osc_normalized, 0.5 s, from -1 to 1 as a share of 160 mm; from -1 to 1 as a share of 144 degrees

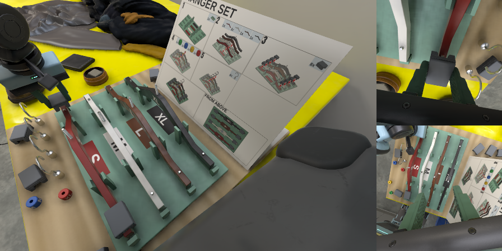R 555 -139 457, 13 18 -98, 59 -81 -7, 46. L 697 66 92, 21 3 -98, -10 100 1, 36. Base. Head -34 52. Camera 218 -42 410, 51 -34 -79, -56 -83 0

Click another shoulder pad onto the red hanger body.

[0.000, 0.000, 0.000, 0.000, 0.000, 0.000, 0.16, -0.047, 0.010, -0.174, -0.001, 0.005, 0.004, 0.98, 0.000, 0.000, 0.000, 0.000, 0.000]
